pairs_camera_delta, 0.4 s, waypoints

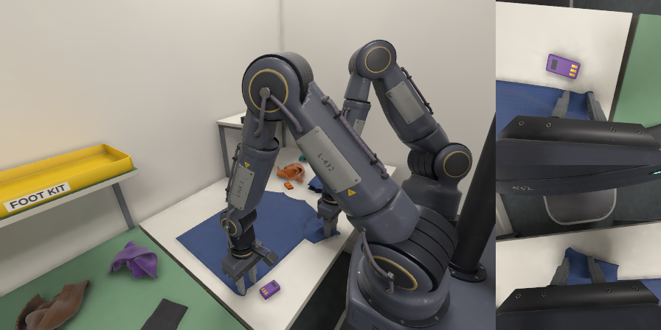R 285 225 780, 9 91 41, -70 35 -63, 34. L -2 326 622, 9 91 41, -69 35 -63, 34. Base. Camera 563, -9 -91 -41

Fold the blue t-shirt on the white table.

R: position x=+0 y=-5 z=-1 rotation rx=+0.0 ry=+0.1 rz=-0.3 grip=+9 | L: position x=-3 y=-2 z=-4 rotation rx=+0.0 ry=+0.5 rz=-0.3 grip=+12 | base forward=+0 left=+0 turn_left=+0.0
